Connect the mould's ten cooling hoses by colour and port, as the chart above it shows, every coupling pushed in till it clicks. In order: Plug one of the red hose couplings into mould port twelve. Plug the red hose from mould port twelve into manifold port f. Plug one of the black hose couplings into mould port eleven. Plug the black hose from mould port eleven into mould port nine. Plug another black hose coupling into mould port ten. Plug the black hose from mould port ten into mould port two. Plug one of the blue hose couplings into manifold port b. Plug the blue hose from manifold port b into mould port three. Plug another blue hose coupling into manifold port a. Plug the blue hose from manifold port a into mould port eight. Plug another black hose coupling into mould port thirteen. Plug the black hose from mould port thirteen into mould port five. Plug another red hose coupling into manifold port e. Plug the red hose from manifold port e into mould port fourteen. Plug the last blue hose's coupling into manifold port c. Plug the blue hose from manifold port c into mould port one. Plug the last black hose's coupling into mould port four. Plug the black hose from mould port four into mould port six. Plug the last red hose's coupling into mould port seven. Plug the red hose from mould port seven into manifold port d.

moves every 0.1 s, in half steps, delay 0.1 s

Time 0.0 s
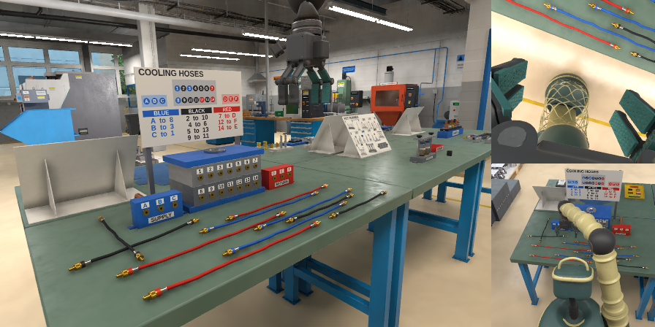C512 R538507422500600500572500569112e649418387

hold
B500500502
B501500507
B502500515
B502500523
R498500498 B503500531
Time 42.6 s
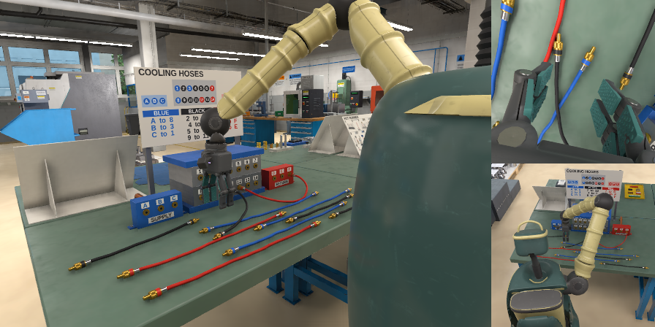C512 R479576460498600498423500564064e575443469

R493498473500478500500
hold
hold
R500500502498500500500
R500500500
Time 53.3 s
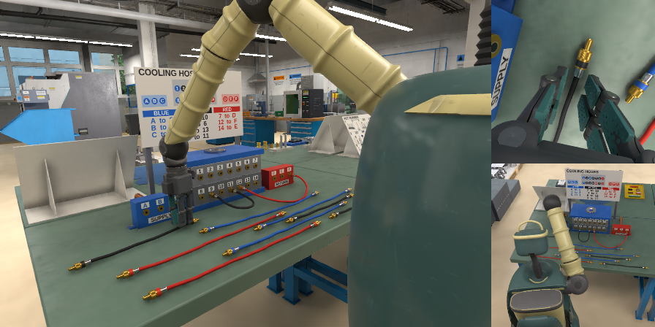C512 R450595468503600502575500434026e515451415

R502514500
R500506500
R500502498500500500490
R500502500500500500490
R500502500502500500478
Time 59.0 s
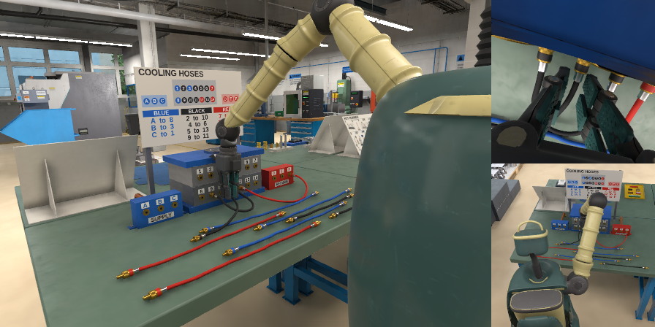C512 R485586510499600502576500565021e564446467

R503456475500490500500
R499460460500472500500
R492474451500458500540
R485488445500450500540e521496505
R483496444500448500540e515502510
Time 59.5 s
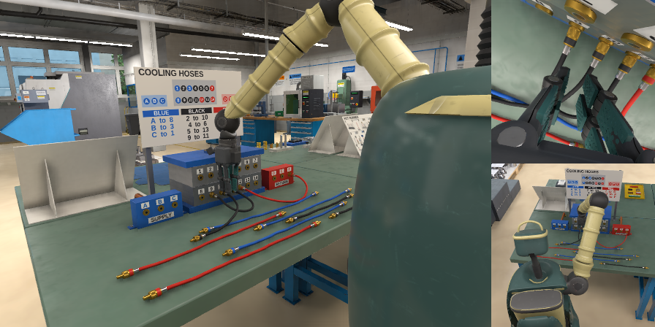C512 R485577502498600501563500578024e569442464

R483498442500448500500e511502511
R483498442500448500500e511504511
R483498442500448500500
R485498441500448500500
R485498441498448500500
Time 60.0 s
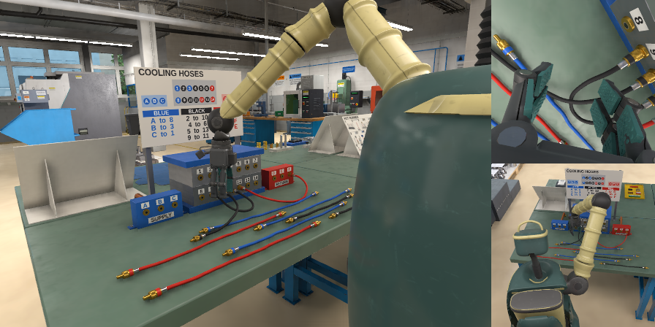C512 R480577486498600501514499599064e572442466

R483498442498448502500
R483498442498448502500
R485498441500448500500e500514516
R483498442500448500500
R483500442498448500500
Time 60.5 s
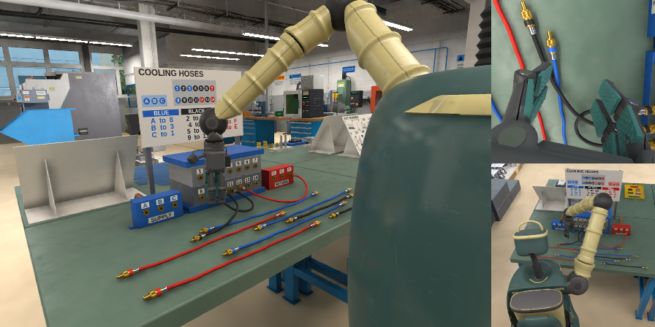C512 R476576471497600500471500596064e573444469

R483498444498450500500
R485498441500448500500
R485498441500448502500
R485498445498452502500
R486498451498456500500e488520516
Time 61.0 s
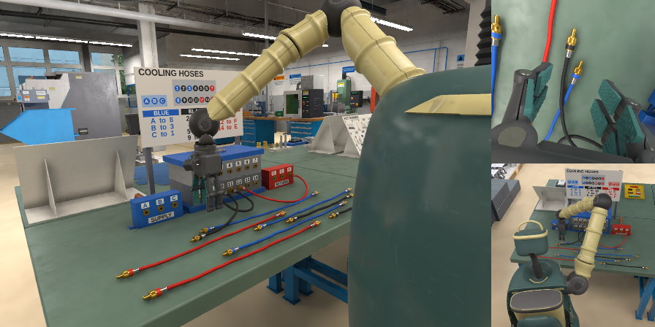C512 R471576454497600498426499567064e569448472

R490500465498468500500
R494500485
R500498496500498500500
hold
hold
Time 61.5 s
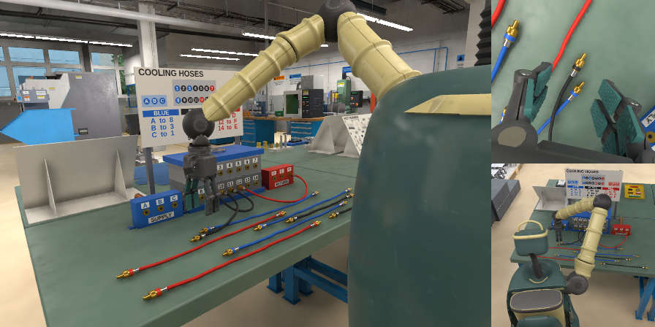C512 R470576449498600497415500552064e568450473

R496516497500506500460
R491532493500514500460
R487544490500520500463
R486550488500522500500
R486552488500522500500
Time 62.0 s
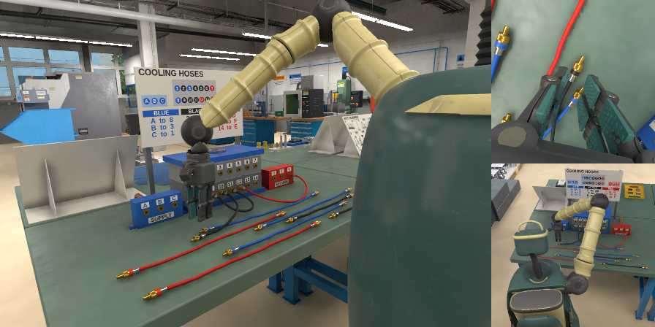C512 R468581447498600497420500560022e562450471

R489552489500522500500
R493546493500514500500e465514492
R498538498500506502500e478514501
R500526500500502502500e486510502
R502518500
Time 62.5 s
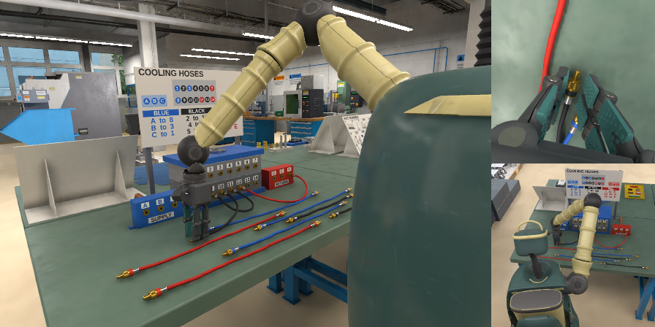C512 R466594445498600497430500571022e552453468

R504508503
R509504509
R518504518
R523504521
R525506523
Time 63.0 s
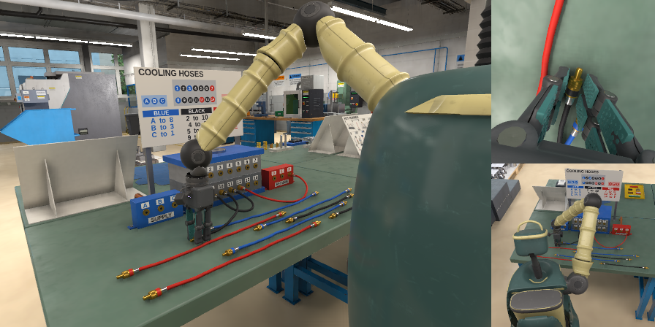C512 R468596447497600498430500571022e553454469

R523506521
R521506520
R516506514500500500478
R507506509
hold
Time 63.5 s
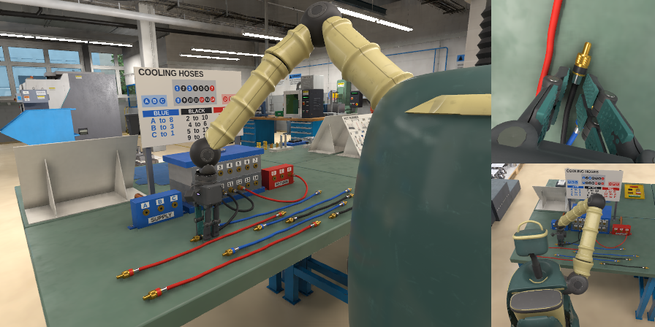C512 R472596452497600497430500571019e557454472

hold
hold
hold
R503486510500506500500
R504466518500516500500
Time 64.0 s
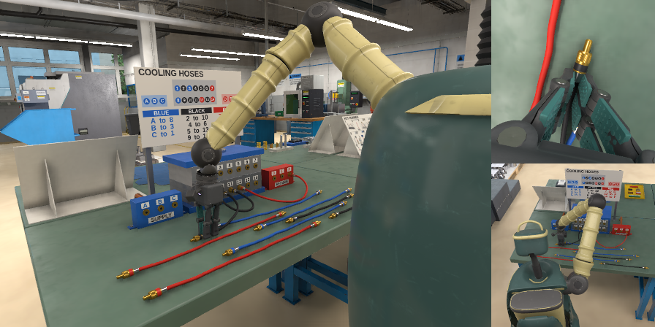C512 R473596452497600497430500572009e558454472

R505450526500532500500
R506448532500546498500e530468482
R507454537500552498500e528470480
R512464545500554500500e524472479
R514466547502554500500e522472479
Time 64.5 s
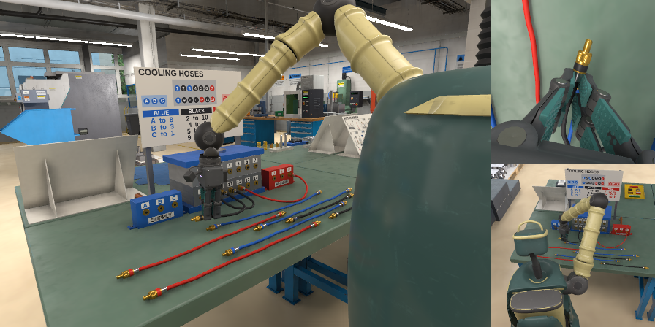C512 R475585461497600498461501592009e565447468

R514466549502554500500e519472477
R514468549500552498500
R514468549500552500500
R514468549502554500500
R514466549502554500500
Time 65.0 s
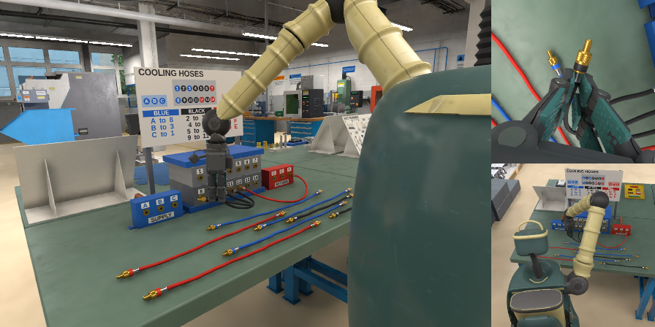C512 R479576474496600500510500600009e571440463

R512466549500552498500
R512468549500552500500
R514468551500554500500
R512468549502554500500e499486478
R504478550502550498500e488494485
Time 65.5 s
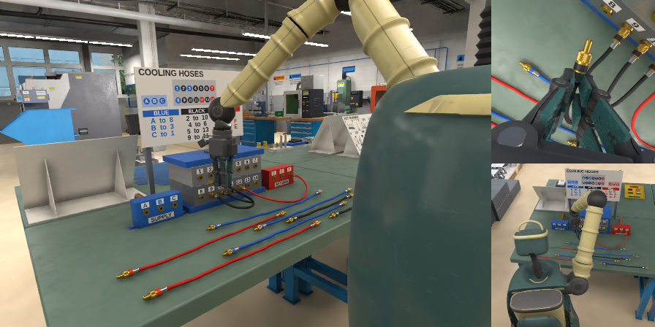C512 R482567488497600502557501582009e573434456

R496492553500544498500e475502491
R487506544500526500500
R485512528
R492508513502502500500
R496502502
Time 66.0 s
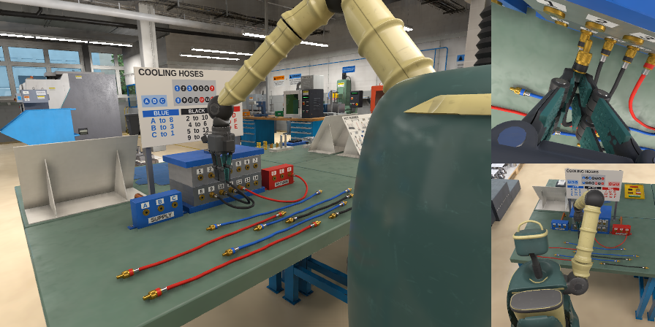C512 R480567499498600503576500565009e568436455

hold
hold
hold
hold
R497500504
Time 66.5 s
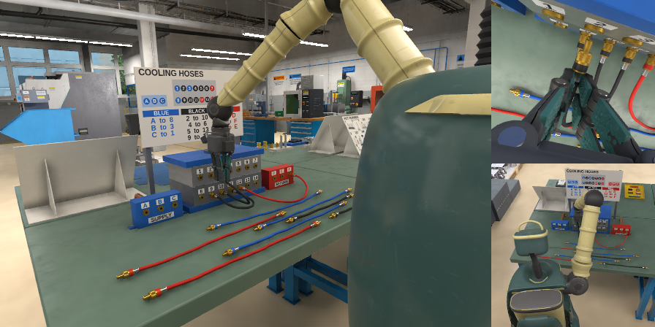C512 R480567499498600503576500565009e567436455

R495500509498500498500
R493500511
R491500509
R491498509
R489498509
